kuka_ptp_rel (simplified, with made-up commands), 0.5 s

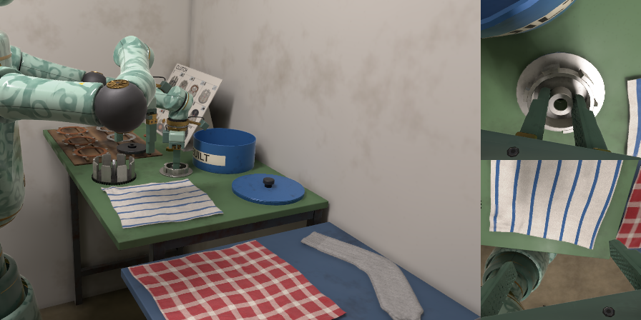R joints 100 46 -78 124 141 -125 96, 407 -176 187, 0 0 -100, 43 -90 0, 110. L joints 82 9 -76 58 104 -109 61, 600 73 22, 0 -1 -100, -34 -94 1, 27. Torso joints 275. Base. Camera 146 -1289 537, 42 85 -32, 90 -42 7

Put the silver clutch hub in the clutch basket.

R: PTP_REL {A1 0.04, A2 0.01, A3 -0.01, A4 0.09, A5 0.02, A6 0.01, A7 0.07}
L: PTP_REL {A1 2.52, A2 3.44, A3 -0.29, A4 8.96, A5 5.66, A6 -5.36, A7 5.92}
L: GRIP(0.0)
